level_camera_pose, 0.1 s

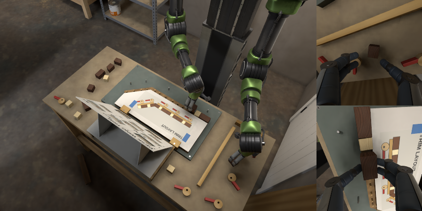R 175 1004 629, -9 99 -12, -58 -15 -80, 28, tips 0 -23 144, 12 22 146, -12 22 146. L 376 1009 334, -14 99 -8, 85 16 51, 49, tips 0 34 145, 12 -33 147, -12 -32 147. Base. Camera 1094, -1 85 53, 100 1 0
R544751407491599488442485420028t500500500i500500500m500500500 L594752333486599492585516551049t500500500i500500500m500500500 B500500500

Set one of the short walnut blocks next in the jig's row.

R544754407491599488442485420013t500526490i500478491m500477490 L594759335487599492585515551049i500501500
